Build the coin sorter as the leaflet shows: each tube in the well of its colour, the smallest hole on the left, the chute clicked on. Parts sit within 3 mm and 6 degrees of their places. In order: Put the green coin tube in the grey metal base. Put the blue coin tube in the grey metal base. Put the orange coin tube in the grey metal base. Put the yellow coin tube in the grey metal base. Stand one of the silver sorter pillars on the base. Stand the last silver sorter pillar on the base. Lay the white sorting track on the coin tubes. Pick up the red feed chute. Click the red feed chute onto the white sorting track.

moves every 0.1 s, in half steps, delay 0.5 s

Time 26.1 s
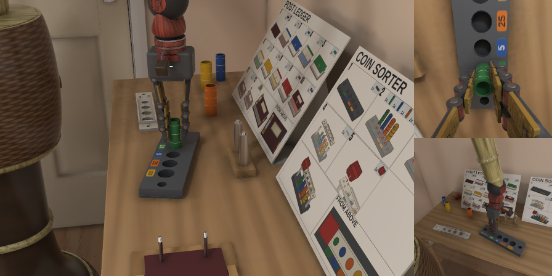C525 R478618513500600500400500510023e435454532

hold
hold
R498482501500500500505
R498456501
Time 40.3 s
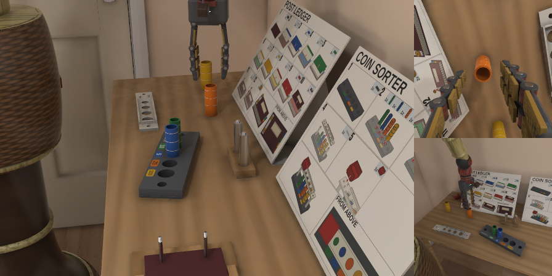C525 R497603568500600499401500510053e437448567

R496574506
R501564502
R497538499
hold
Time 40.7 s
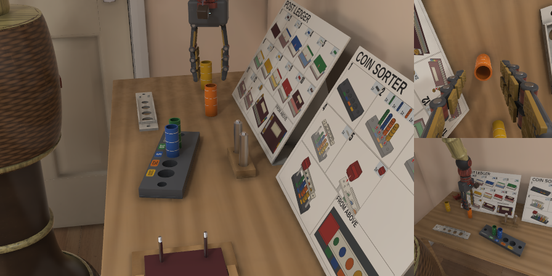C525 R497604569500600500401500510053e437448567

hold
R496494502500500500476
hold
hold
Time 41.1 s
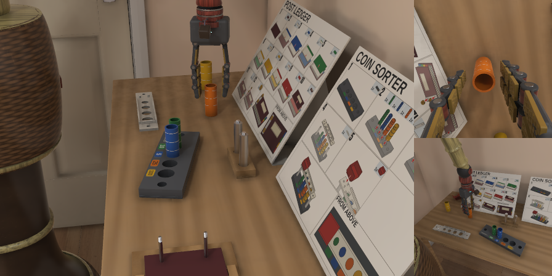C525 R498615570500600500401500510053e444457568

hold
hold
hold
hold
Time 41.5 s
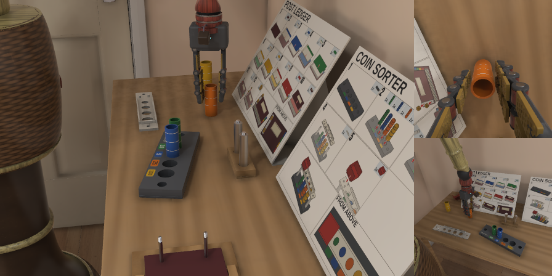C525 R497619570500600500401500510036e444458567

hold
R496476491
R491454477
R485436450
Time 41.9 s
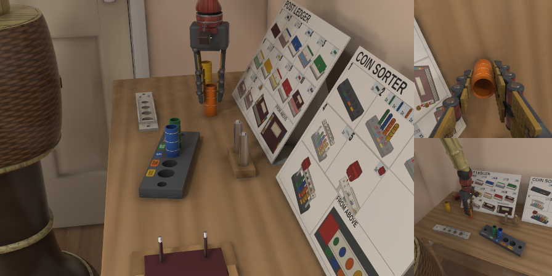C525 R497619570500600500401500510030e444458567

R474434426
R473438411
R473444406
R472450405
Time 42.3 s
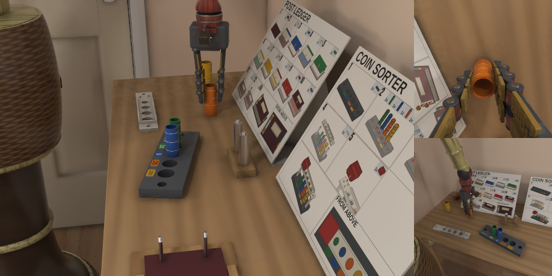C525 R497618569500600500401500510029e444457567

R471452403
R471456401
R470458399
R467464398
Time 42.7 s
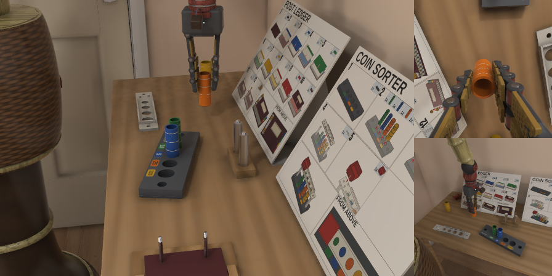C525 R493605556501600501401500510029e436447559

R468470396
R467478394
R469488393
R471506397
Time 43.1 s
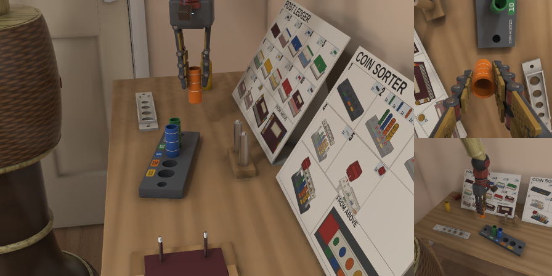C525 R488596536500600501401500510029e428441549

R472530405
R479562432
R487584459
R493582486
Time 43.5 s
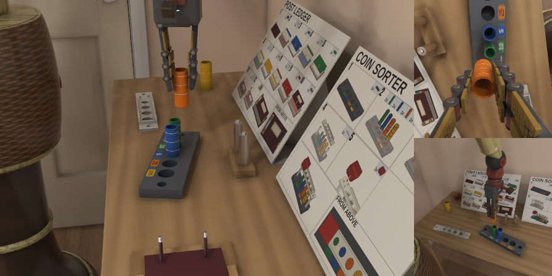C525 R482591518500600501401500510029e422438538

R496562497
R499532503
hold
hold
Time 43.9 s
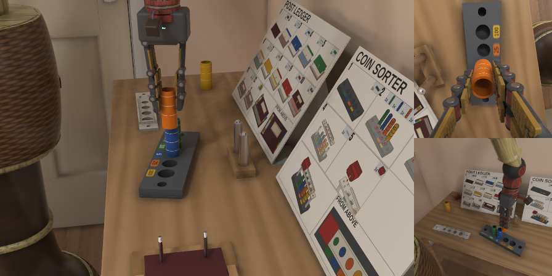C525 R477596496500600501401500510029e423443527

hold
hold
R497506499
R495512498
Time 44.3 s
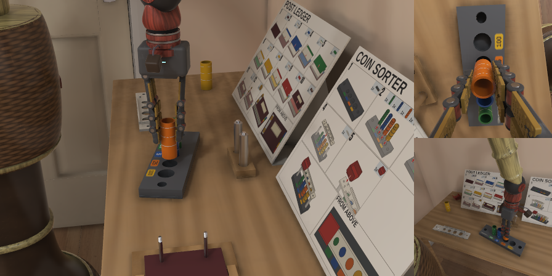C525 R476610494499600500401499510029e428451523

R496518500
R497518499
R496522502
R498524501
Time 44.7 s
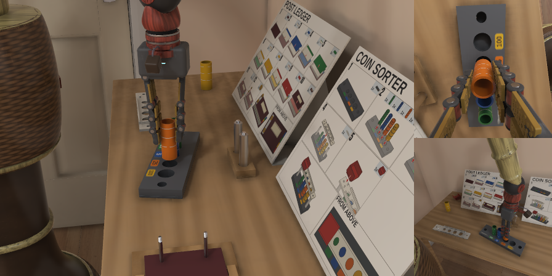C525 R476610494500600500401500510029e428452523

R498516501
hold
hold
R498500501499500498510
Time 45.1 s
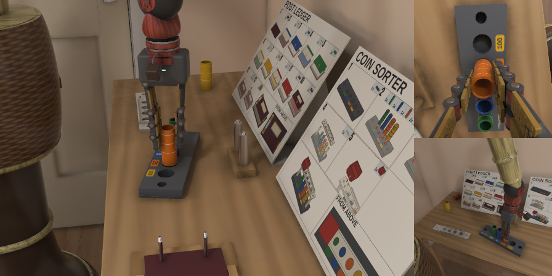C525 R476614494500600500401500510029e430454522

R498500501500500500509
hold
hold
hold
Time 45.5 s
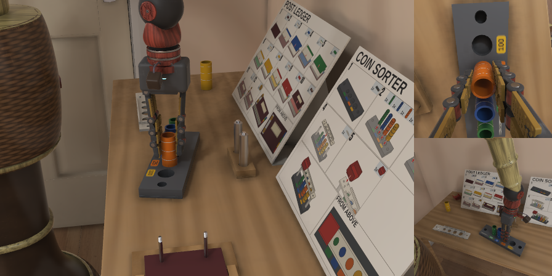C525 R476617494500600500401500510029e431457521

hold
R496490502499500498505
R496468502
R497442504500500500517
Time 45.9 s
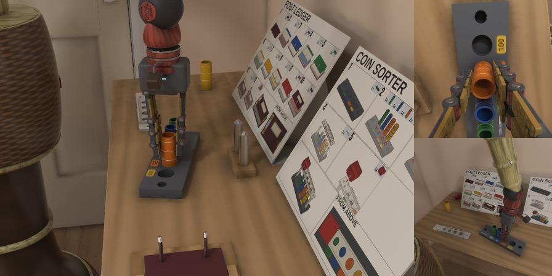C525 R476618494499600500401499510033e431457521

R502420519
R504416545
R509432575
R511454599
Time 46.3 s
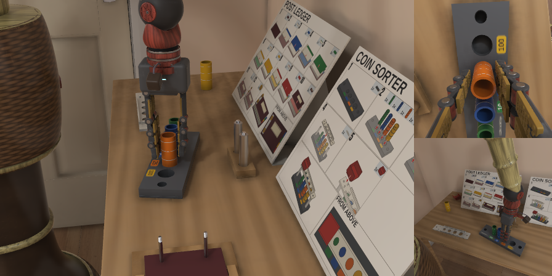C525 R476618494500600500401500510038e431457521

R513474611
R514480613
R514486613
R514488613
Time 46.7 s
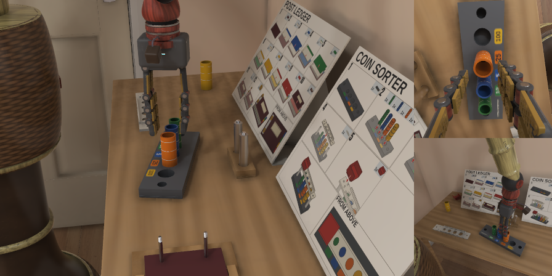C525 R477604498500600500401500510049e426447527

R513492616
R515492615
R513496616
R515498615
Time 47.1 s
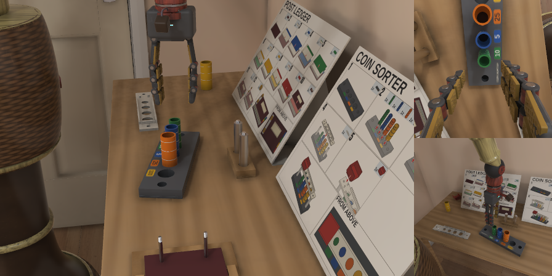C525 R480597519500600499401500510055e425441540

R513500616
R515500615
R515502615
R516502617
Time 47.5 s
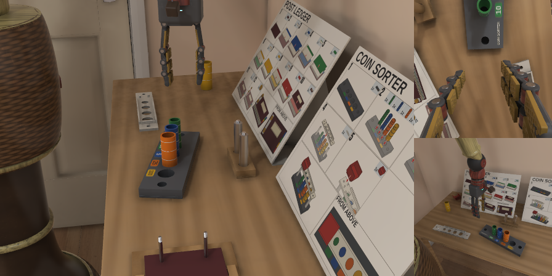C525 R483596542500600499401500510055e426439552

R513504616
R515506615
R515510615
R517510614
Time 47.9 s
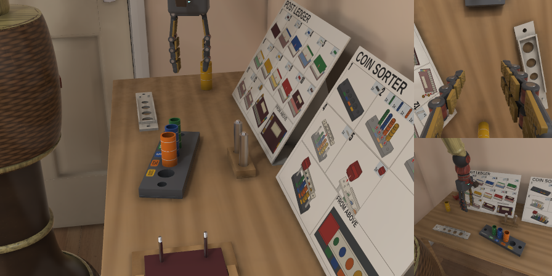C525 R486596565500600499401500510055e427439565

R514516613
R513518607
R512524585
R508524558
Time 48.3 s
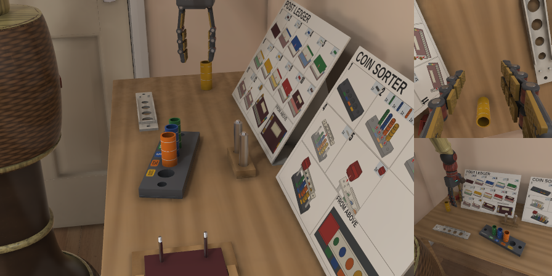C525 R490597588500600499401500510055e430442577

R503516530
hold
hold
hold
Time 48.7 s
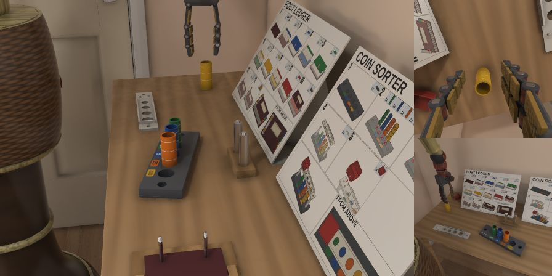C525 R493600611500600499401500510055e432447590

hold
hold
hold
R500498496
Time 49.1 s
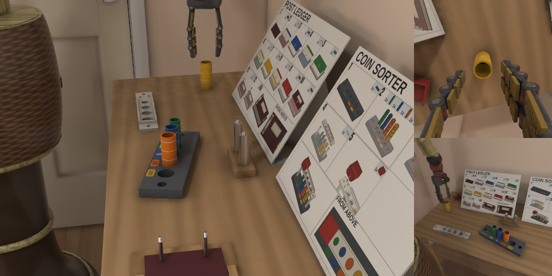C525 R494604619500600499401500510055e434451595

hold
hold
R499496498
hold
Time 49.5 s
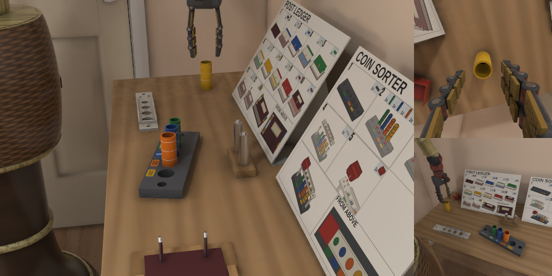C525 R494604619500600500401500510055e434451595

hold
R499526498
R500556500500500500486
R497576499500500500500
R499566498
R496538497
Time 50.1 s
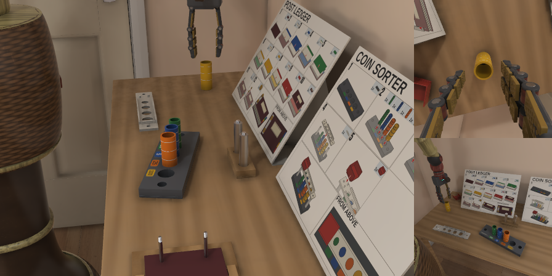C525 R494604619500600500401500510055e434451594

R496512497
hold
R496496497502500499481
R499496498
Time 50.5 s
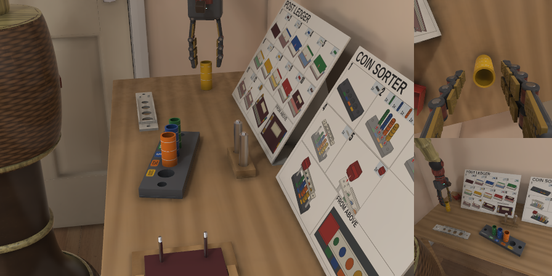C525 R495613619499600500401499510055e439458596

R499496498500500500500
hold
hold
hold
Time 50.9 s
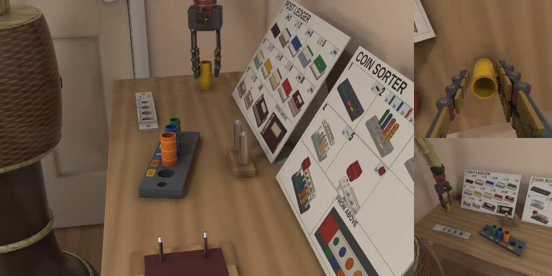C525 R494619619500600500401500510041e440461597

hold
hold
hold
R499472494
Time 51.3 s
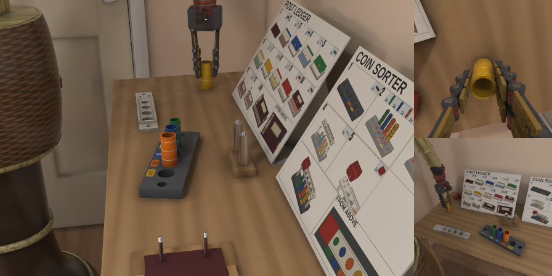C525 R494619619500600500401500510032e440461597

R498444486
R495422461
R489420434
R485428412
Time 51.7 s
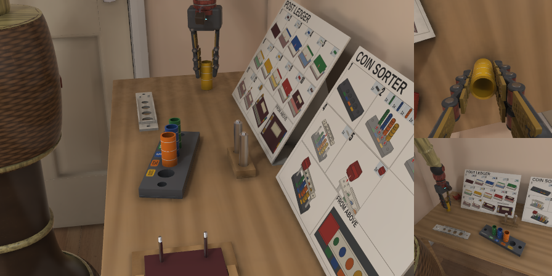C525 R494619619500600500401500510031e440461597

R487438402
R485450394
R485456394
R483462391
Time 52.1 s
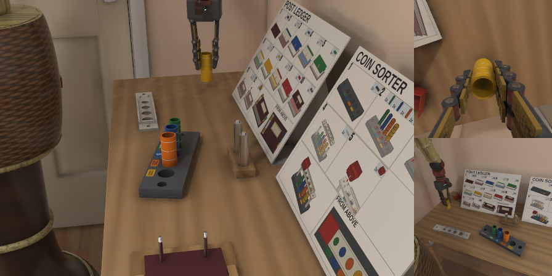C525 R494612617501600500401501510031e437454594

R483466389
R482470387
R482474387
R483476389
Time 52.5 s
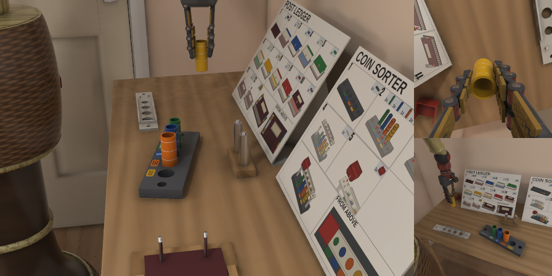C525 R491597597501600501401500510031e430443581

R484480388
R483482386
R481484385
R482488387
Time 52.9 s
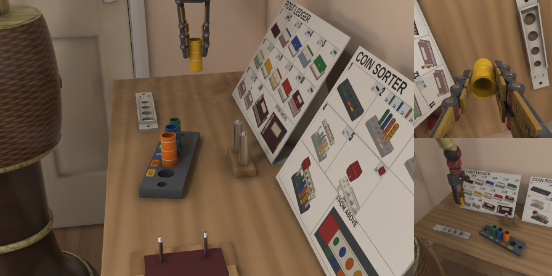C525 R488591575500600501401500510031e425437569

R483490386
R483494386
R482498387
R482504387
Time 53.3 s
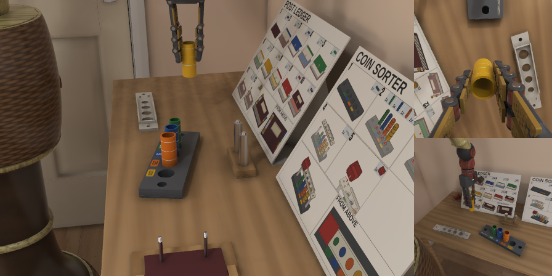C525 R485587552500600501401500510031e421434558

R482506387
R483512386
R483520389
R482532393
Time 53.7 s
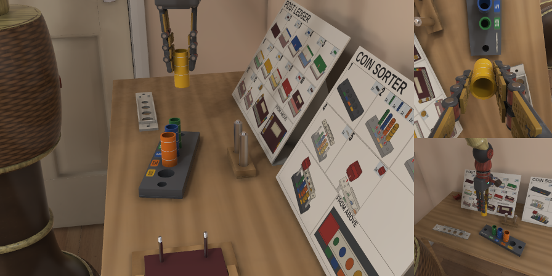C525 R482585529500600501401500510031e418433546

R484546401
R488568424
R492586451
R494584478
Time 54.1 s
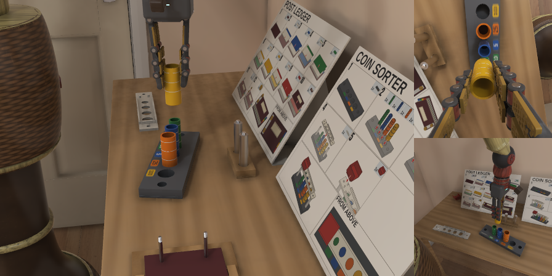C525 R478587506500600501401500510031e418436535

R497564493
R498532501
R496510502
R496498502
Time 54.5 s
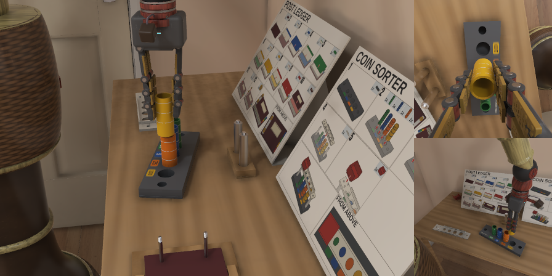C525 R475596486500600501401500510031e421444522

hold
hold
hold
hold
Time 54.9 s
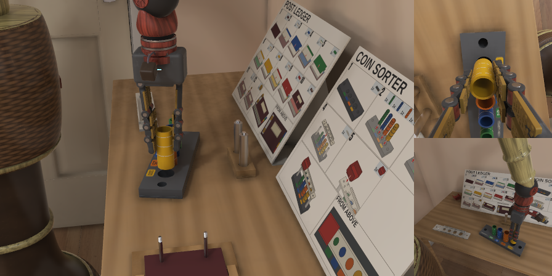C525 R475610483500600500401500510031e426453517

R496496502
hold
R496496502
hold
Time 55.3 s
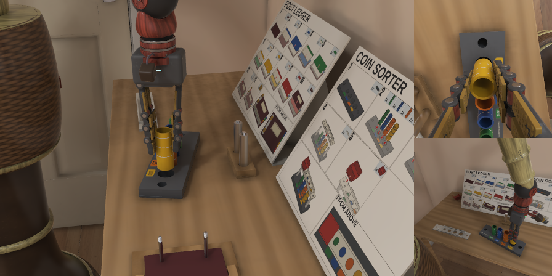C525 R475610483500600500401500510031e426454517

hold
R496504502
R496514502
R496520502
R498520501
R498522501
R496524502
